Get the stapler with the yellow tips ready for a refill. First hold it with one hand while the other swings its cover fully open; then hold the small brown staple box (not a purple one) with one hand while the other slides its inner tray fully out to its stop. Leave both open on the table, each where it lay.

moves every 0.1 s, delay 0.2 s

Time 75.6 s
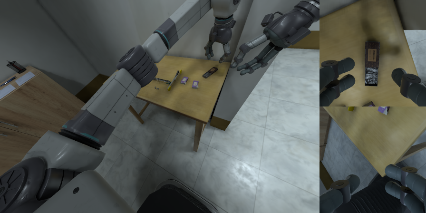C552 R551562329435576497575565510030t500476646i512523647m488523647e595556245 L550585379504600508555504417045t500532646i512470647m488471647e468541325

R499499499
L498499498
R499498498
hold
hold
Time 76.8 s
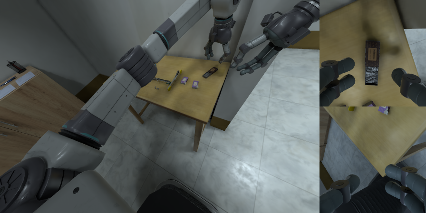C552 R550562329435576497575565510030t500476646i512523647m488523647e595556245 L550585379504600508555504417045t500532646i512470647m488471647e467541325

done
